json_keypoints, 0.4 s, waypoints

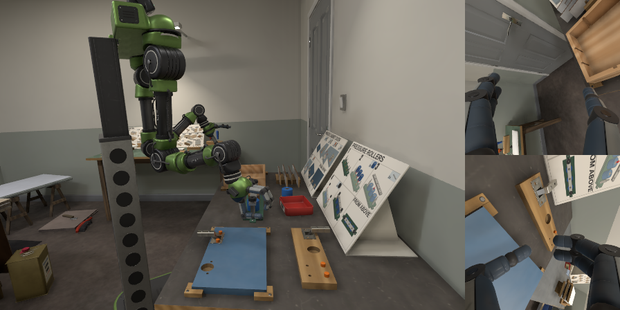R 261 -601 102, 40 -70 -59, 32 -50 80, 30, tips 0 -24 129, 12 23 131, -12 23 131. L 512 205 245, 86 1 -51, -49 -28 -83, 126, tips 0 75 145, 12 -74 147, -12 -74 147. Base. Camera -157 -1220 443, 44 88 -20, 89 -46 -5
{"right": {"points": [212.6, -517.4, 173.4, 253.0, -588.4, 82.0, 269.0, -613.5, 122.3], "thumb": [0.0, -24.2, 129.4], "index": [11.5, 22.9, 130.7], "middle": [-11.5, 22.9, 130.7]}, "left": {"points": [408.6, 204.3, 306.4, 476.3, 185.3, 184.8, 547.5, 225.6, 305.8], "thumb": [0.0, 75.2, 145.4], "index": [11.5, -74.1, 146.5], "middle": [-11.5, -74.1, 146.5]}, "base": [0.0, 0.0, 0.000]}

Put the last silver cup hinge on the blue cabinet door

{"right": {"points": [293.7, -559.7, 192.8, 330.7, -610.4, 87.5, 325.2, -650.7, 117.0], "thumb": [0.0, -24.5, 129.4], "index": [11.5, 23.1, 130.7], "middle": [-11.5, 23.2, 131.0]}, "left": {"points": [408.8, 203.6, 306.2, 476.6, 184.5, 184.6, 547.7, 224.8, 305.7]}, "base": [-0.2, 0.2, 0.001]}
